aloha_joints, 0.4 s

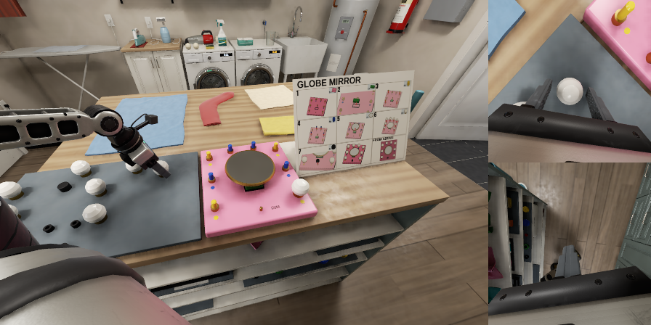R joints 118 109 -115 138 -103 93 -121, 271 -401 1012, 15 -9 -98, -50 -87 0, 0. L joints 78 100 -97 109 90 -52 -12, 356 468 942, 32 -12 -94, -34 -94 0, 65. Torso joints 472. Base. Head 28 43. Camera 113 39 1350, 65 34 -68, 47 -88 0
[1.358, 1.751, -1.688, 1.910, 1.574, -0.907, -0.217, 0.59, 2.063, 1.907, -2.006, 2.405, -1.804, 1.617, -2.108, 0.00, 0.472, 0.000, 0.000, 0.000, 0.489, 0.749]

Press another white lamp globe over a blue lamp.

[1.357, 1.751, -1.688, 1.910, 1.574, -0.906, -0.217, 0.25, 2.063, 1.907, -2.006, 2.405, -1.804, 1.617, -2.107, 0.00, 0.472, 0.000, 0.000, 0.000, 0.489, 0.749]
